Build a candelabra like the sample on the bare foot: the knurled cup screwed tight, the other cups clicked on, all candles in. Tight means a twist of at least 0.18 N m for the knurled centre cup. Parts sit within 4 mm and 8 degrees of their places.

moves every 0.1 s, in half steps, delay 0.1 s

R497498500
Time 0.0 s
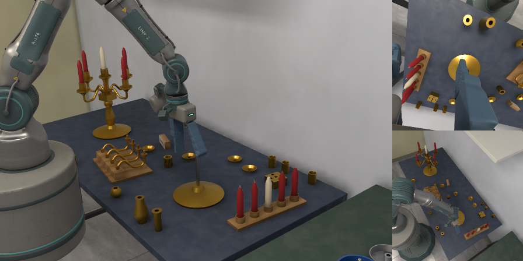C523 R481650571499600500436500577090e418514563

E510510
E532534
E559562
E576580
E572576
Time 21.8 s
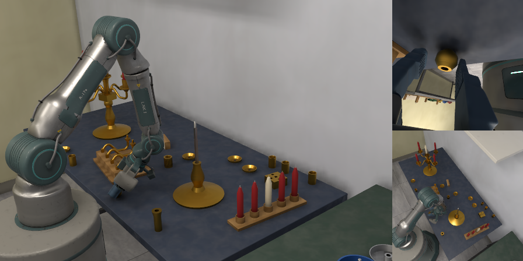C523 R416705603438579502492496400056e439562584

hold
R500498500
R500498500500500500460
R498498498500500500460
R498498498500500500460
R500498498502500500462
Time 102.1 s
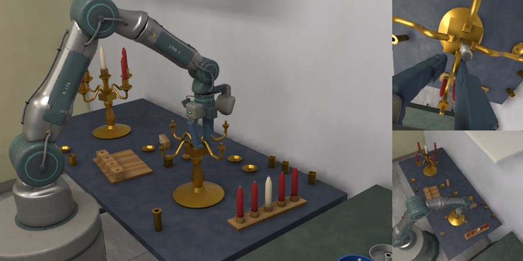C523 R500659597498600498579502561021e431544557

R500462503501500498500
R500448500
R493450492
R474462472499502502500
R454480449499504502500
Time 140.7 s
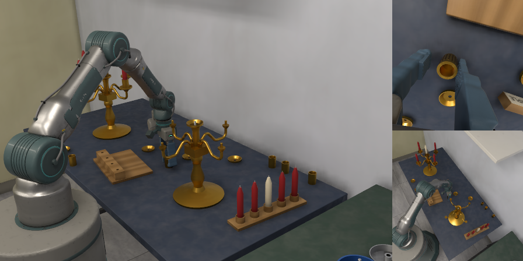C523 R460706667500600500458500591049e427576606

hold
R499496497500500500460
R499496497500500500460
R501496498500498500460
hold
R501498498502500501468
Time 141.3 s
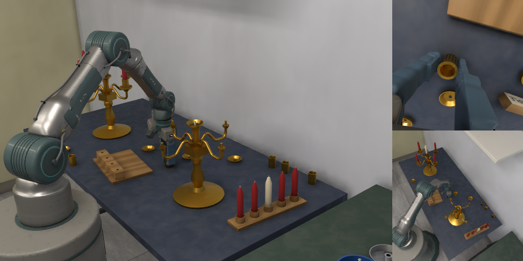C523 R461706667500600499457501590032e427576606

hold
hold
R499498497
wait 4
R499486497
R499472497
R501464498
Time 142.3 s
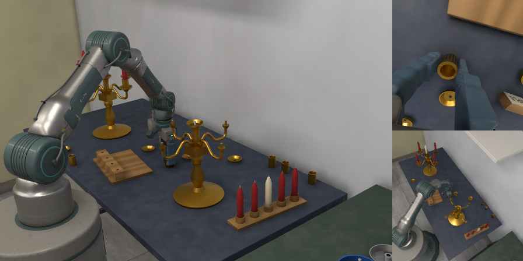C523 R461706667500600500457500590032e427575605

R499466497
R499476497
hold
hold
hold
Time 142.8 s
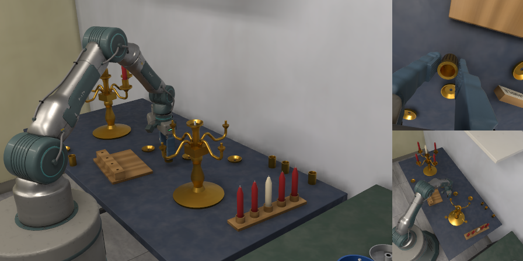C523 R461700667500600500457500590032e426572603

R512476497
R529454494
R558432486
R577426475
R586420464498500499500
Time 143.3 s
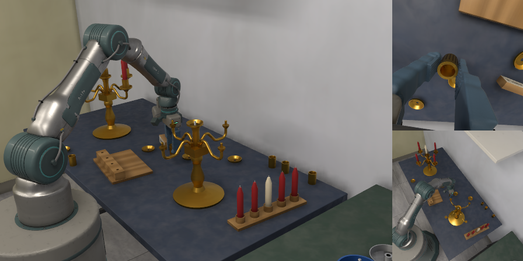C523 R468691665500600501457499590032e428569600

R586416455498496499500
R580412445499478497500
R572408435501458498500
R559406427500442500500
R550406423498434499500
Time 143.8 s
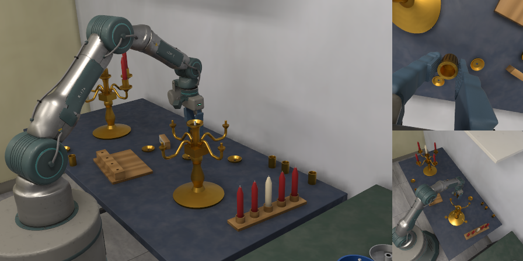C523 R489670652500600501440499580032e434562588

R538408422498430499500
R526410419497428500500
R514410416497428500500
R507412415497430499500
R497414412498434501500
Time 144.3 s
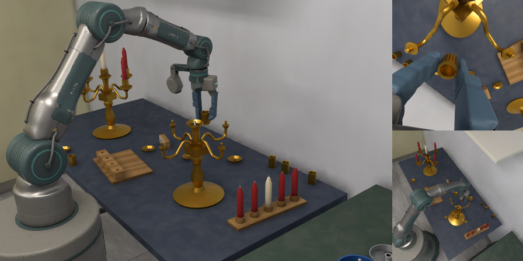C523 R497647632500600501404500530032e431550573

R489422412498438500500
R480436422498450500500
R477454434498462500500
R478478448498476500500
R483498461498488500500
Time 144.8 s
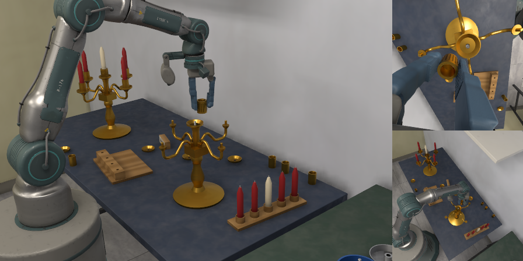C523 R494632614499600501401500487032e422540558

R489504480
hold
R496496499
hold
hold
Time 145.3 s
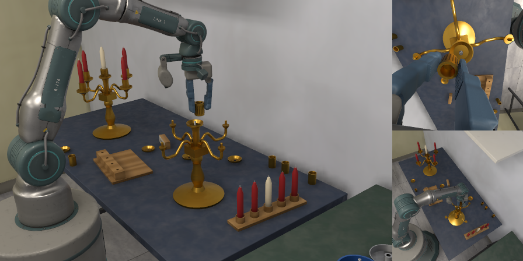C523 R492632609499600500402499482032e419538555

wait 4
R496498499
hold
hold
R498496500
hold
R495496495
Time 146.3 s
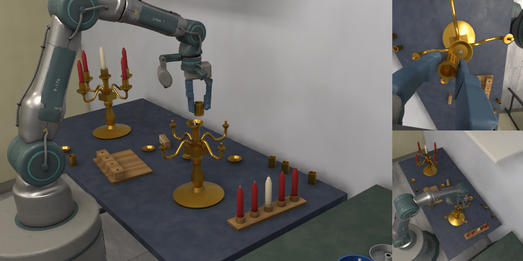C523 R492632609499600500402499482032e419538555

R488500486
R482502476
R480502474
R486504479
R492508488
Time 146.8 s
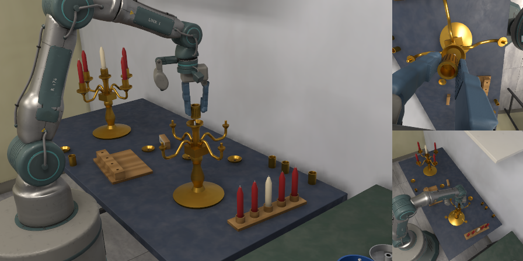C523 R488633605500600501402500482032e416536552

R497508495
hold
R496498497
hold
hold
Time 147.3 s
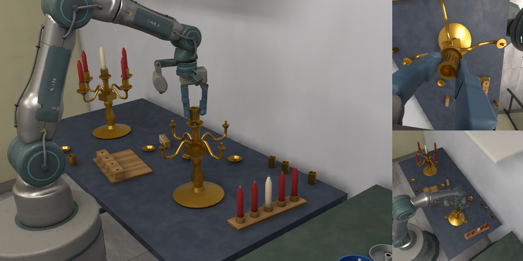C523 R488635604499600500402499482032e416536552

R498498500
R498504500
R498508498
R498510498
R498508498
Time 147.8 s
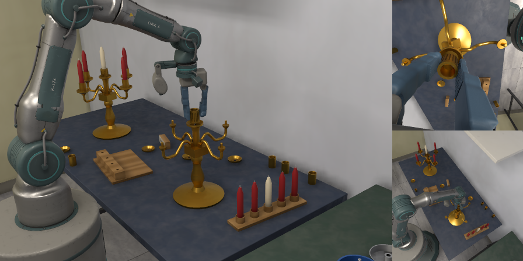C523 R488637604499600500402499482032e416536552

R498508500
R498508500
R498496500
hold
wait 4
R498496502500520500500
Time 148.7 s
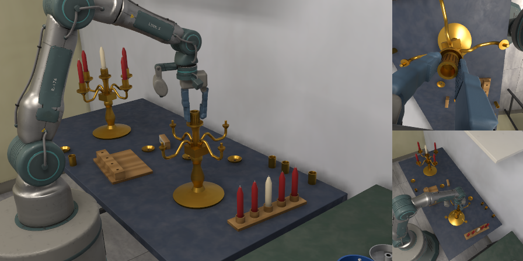C523 R488638604499600500402499482032e417537552

R497496506502544500500
R499496510502576500500
R500496512502598500500
R504496514502612500500
R506496513503614501500
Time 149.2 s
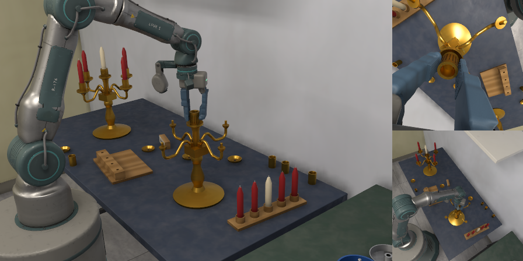C523 R488638606500600500405499530032e417537553

R508496511503614501500
R511496509503614500500
R513496505503616500500
R514496503503616499500
R515496500502614499500
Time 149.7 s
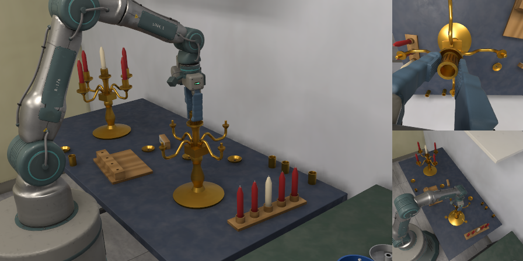C523 R491638609500600500475500597032e420538555

R514496497502614498500
R513496492502614498500
R511496490503614497500
R509496487502614496500
R507496485501616499500
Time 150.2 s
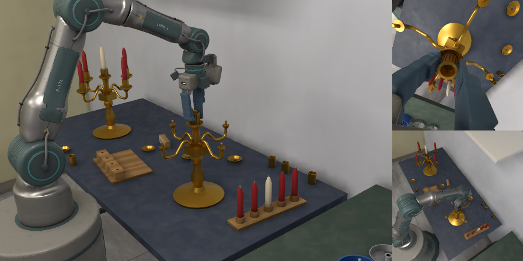C523 R495638608500600500569500572032e422539556

R504496483501616498500
R501496483501614498500
R497496483500614498500
R494496484500610498500
R493496487500588500500
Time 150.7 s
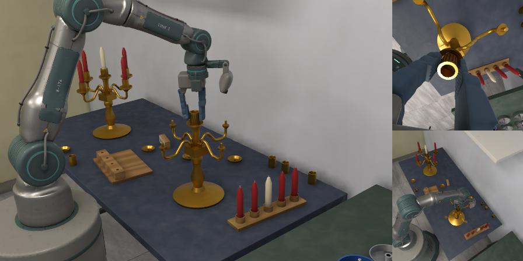C523 R496638605500600500598500479032e422539555

R494496492500560500500
R495496496500530500500
hold
hold
R497498497500502500511
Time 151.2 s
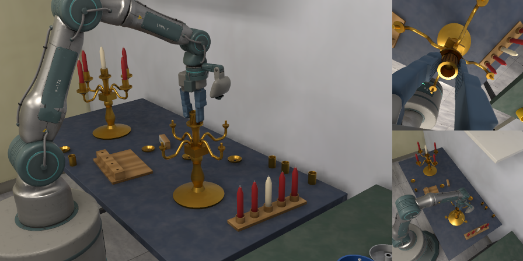C523 R495638603500600500577500437032e421538554

R497498497500498500500
R503498497500480500500
R506498501500456500500
R508498507500424500500
R505498516500398500500
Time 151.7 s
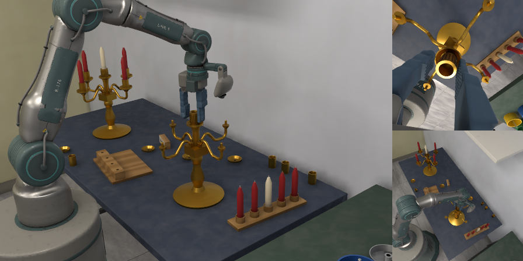C523 R496638603500600500585500448043e422539554

R500498520500384500500
R496498519500382500500
R494496518500382500500
R490496518500384500500
R486498516500384500500
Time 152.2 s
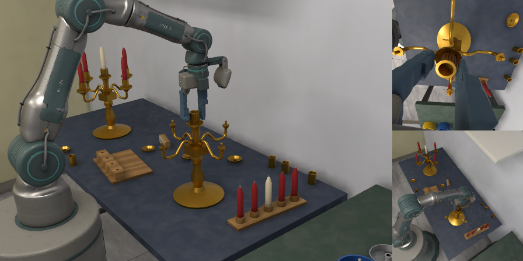C523 R496638607500600500591500542043e423540556

R482498511500384500500
R480498507500382500500
R479498503500382500500
R479498500500382500500
R478496496500384500500
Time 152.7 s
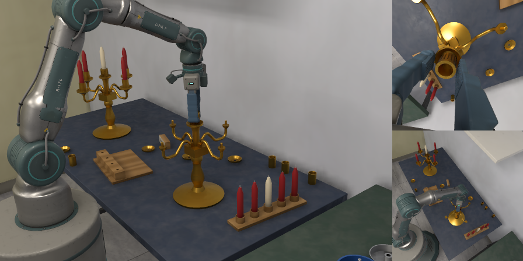C523 R492638610500600500500500600043e421539557

R479498492500384500500
R481498487500384500500
R486498485499382502500
R489496482499382501500
R490498480498382501500
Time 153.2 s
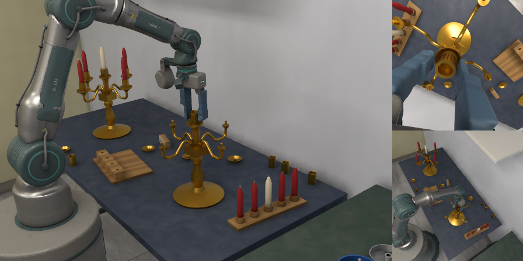C523 R488638608500600500414500551043e418537554

R493498479499384498500
R500498480500384498500
R504496480498382500500
R508498481498382500500
R510498482498382499500
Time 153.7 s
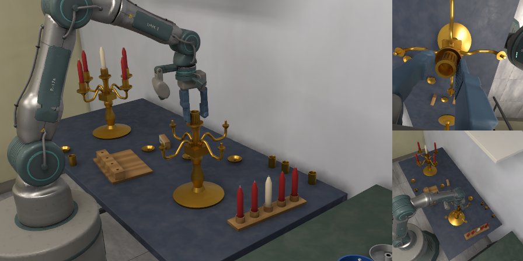C523 R488638603500600500413500451043e416536552

R512498484500384500500
R515498489499384501500
R518498494497382499500
R518498498499386498500
R512496502500410498500
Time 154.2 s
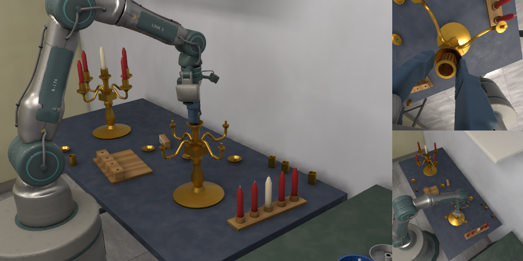C523 R491638600499600500487499401043e418537552

R506498506500440500460
R501498506500470500460
R499498502500490500460
R498496499501500498461
hold
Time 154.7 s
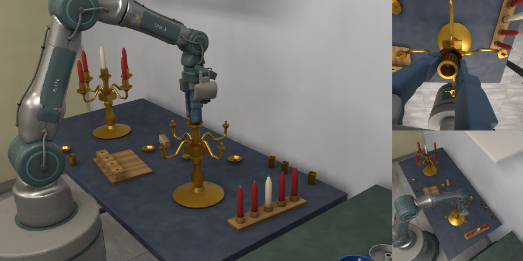C523 R493638601499600499535500406032e420538553

hold
R498496499500500500500
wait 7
R496496499500520500500
R492496499500546500500
R488496498500578500500
R484496501502602500500
